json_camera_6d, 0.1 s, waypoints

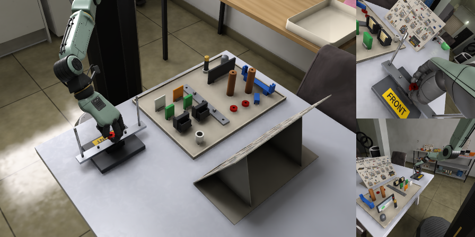R -230 51 1256, -2 71 70, 81 42 -41, 21, tips 20 37 149, 31 77 150, 8 77 151, -14 52 67. Base. Camera 1778, 1 -70 -71
{"arm": {"position": [-0.230, 0.051, 1.256], "rotation": [0.583, -0.561, 0.588, 0.812, 0.418, -0.407], "gripper": 0.021, "thumb": [0.020, 0.037, 0.149], "index": [0.031, 0.077, 0.150], "middle": [0.008, 0.077, 0.151], "ring": [-0.014, 0.052, 0.067]}, "base": [0.000, 0.000, 0.000]}

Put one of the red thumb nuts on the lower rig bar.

{"arm": {"position": [-0.230, 0.056, 1.261], "rotation": [0.583, -0.568, 0.581, 0.812, 0.417, -0.407], "gripper": 0.007, "thumb": [0.020, 0.045, 0.147], "index": [0.030, 0.073, 0.149], "middle": [0.008, 0.071, 0.148], "ring": [-0.014, 0.051, 0.068]}, "base": [0.001, 0.000, -0.001]}
